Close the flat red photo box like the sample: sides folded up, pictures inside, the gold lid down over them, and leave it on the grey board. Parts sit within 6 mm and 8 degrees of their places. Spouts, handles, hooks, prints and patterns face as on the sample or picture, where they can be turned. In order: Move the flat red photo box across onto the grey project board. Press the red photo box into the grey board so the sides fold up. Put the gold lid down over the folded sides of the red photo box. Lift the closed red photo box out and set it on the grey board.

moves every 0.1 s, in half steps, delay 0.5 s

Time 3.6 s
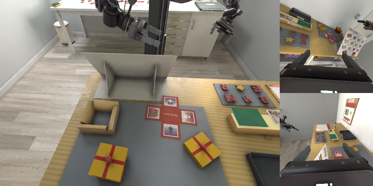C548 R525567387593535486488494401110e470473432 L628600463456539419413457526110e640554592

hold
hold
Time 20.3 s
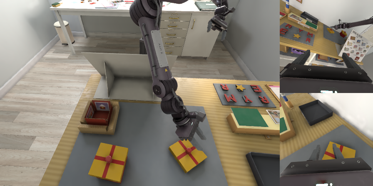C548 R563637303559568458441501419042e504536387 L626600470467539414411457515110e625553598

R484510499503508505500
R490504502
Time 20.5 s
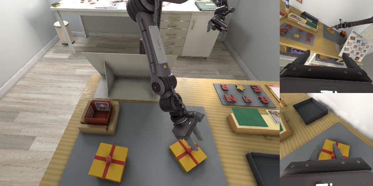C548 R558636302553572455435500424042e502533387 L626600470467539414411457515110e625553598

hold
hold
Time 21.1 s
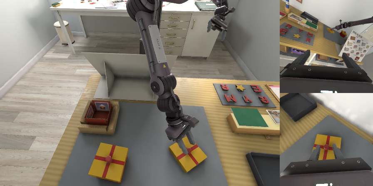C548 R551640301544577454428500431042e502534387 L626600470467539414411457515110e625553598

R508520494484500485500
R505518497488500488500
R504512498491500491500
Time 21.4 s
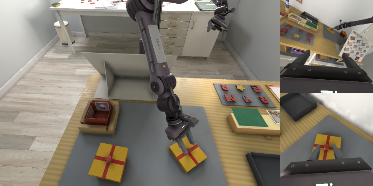C548 R551640301545576453428500431042e503535387 L626600470467539414411457515110e625553598

R502504499493500494500
hold
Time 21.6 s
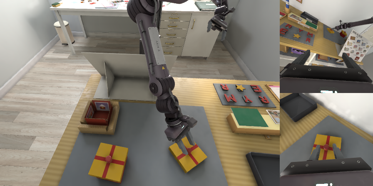C548 R552641300547573451428500431038e504539388 L626600470467540414411457515110e625553598

hold
R500498504500500500477
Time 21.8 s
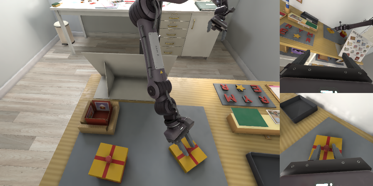C548 R553644299551568447428500431038e506544389 L626600470467540414411457515110e625553598

hold
hold
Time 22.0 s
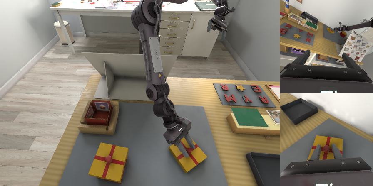C548 R553646299553565445428501431038e507546390 L626600470467540414411457515110e625553598

R499496503
hold
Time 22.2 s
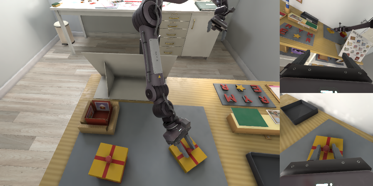C548 R553646299553564445428500431038e507546391 L626600470467539414411457515110e625553598

hold
hold
hold
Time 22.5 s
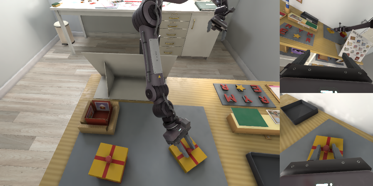C548 R553646299553564445428500431038e507546391 L626600470467540414411457515110e625553598

R499498503500500500494
hold
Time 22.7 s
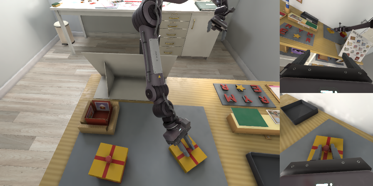C548 R553646299553564445428500431021e507546390 L626600470467539414411457515110e625553598

hold
R497494504
R494488505500504500500
R483480506501510502500
R471476509499516503500
R458478513499526503500e470454492
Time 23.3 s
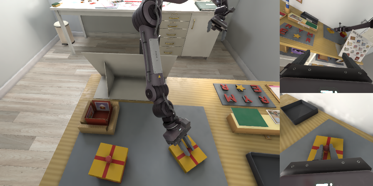C548 R553646299553564445428500430020e507546391 L626600470467539414411457515110e625553598

R450478517499532503500
R445478519498534505500
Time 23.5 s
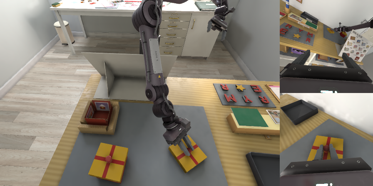C548 R553645299553564445428500431020e506545390 L626600470467540414411457515110e625553598

R441480521498534505500
R441482521498534505500
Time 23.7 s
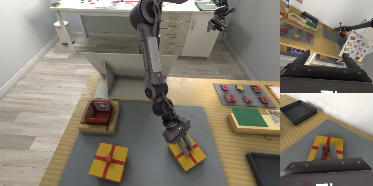C548 R551643299550565442424500434020e502541390 L626600470467539414411457515110e625553598

R440482519500536504500
R441482521500536504500
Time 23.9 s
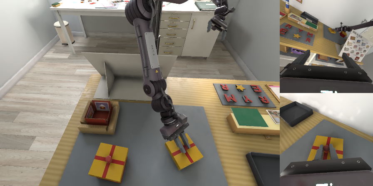C548 R546641301542565437418499443020e498535389 L626600470467539414411457515110e625554599

R441482521498536505500
R441482521498536505500
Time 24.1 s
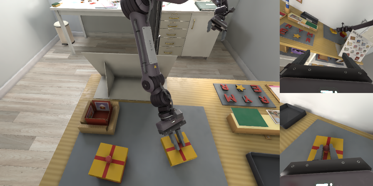C548 R539639303532566432411496454020e496530389 L626600470467539414411457515110e625554599

R442480523498534505500
R442480523500534504500
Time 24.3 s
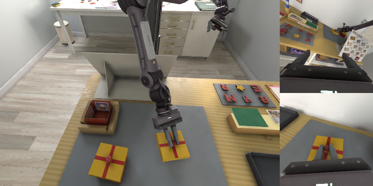C548 R533637305522566428406495467020e494526388 L626600470467539414411457515110e625554598

R442480523500536504500
R440482524498536505500
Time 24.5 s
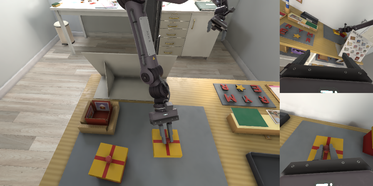C548 R526636307511566425402493480020e493522388 L626600470467539414411457515110e625554598

R441482525498536505500
R441482525500536504500
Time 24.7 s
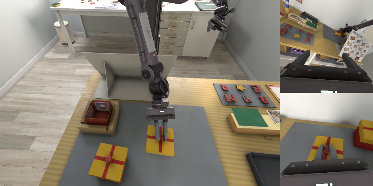C548 R520634309499565424401491493020e492519388 L626600470467539414411457515110e625554598

R443482525500536504500
R443486525501536506500
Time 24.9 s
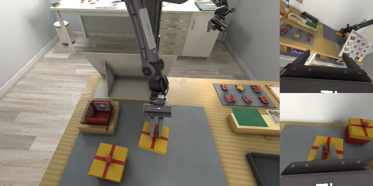C548 R513632311488565425401489507020e492517388 L626600470467539414411457515110e625554598

R442486527499536507500
R442486527498536505500
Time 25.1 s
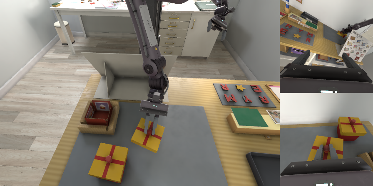C548 R507630314477564427403488520020e492515388 L626600470467539414411457515110e625554598

R442486527500536504500
R443486529500536504500
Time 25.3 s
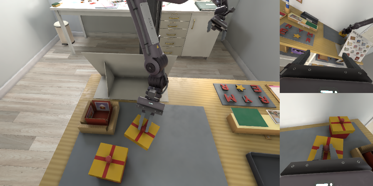C548 R500628316466564431407486533020e492515388 L626600470467539414411457515110e625554598

R443486529498536505500
R443486529498536505500
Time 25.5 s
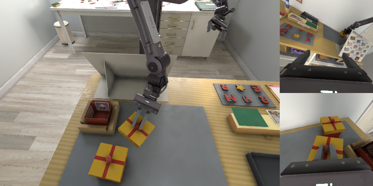C548 R494627319455563436412484545020e492516388 L626600470467539414411457515110e625554598

R443484529498536505500
R445484528501536506500
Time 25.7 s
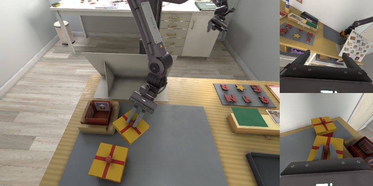C548 R488625321446562443420483557020e493517388 L626600470467539414411457515110e625554598

R446486530501536506500
R446486530498536505500
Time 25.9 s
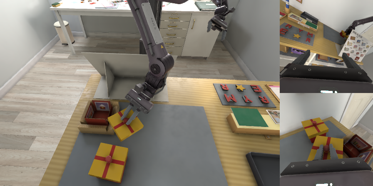C548 R482624324438560450428482567020e493518388 L626600470467539414411457515110e625554598

R446486532498534505500
R452484529500532504500
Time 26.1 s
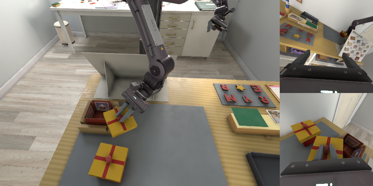C548 R475623327430559459439481577020e493520387 L626600470467539414411457515110e625554598

R457486527500528504500
R469490519499520503500
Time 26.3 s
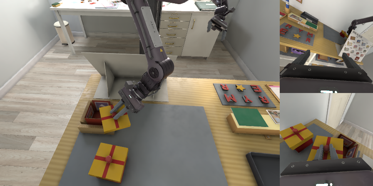C548 R469621330424557469450479584020e494522387 L626600470467539414411457515110e625554598

R480494514499512503500
R491496509498506501500
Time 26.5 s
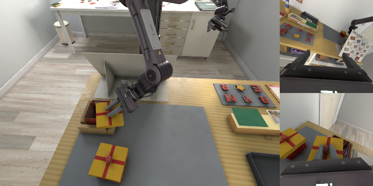C548 R463620333419556480463479590020e495524387 L626600470467540414411457515110e625554598

R497496504500502500500
hold
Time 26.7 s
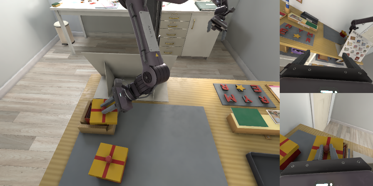C548 R458619336417554489474479594020e495525387 L626600470467539414411457515110e625554598

hold
R496506506
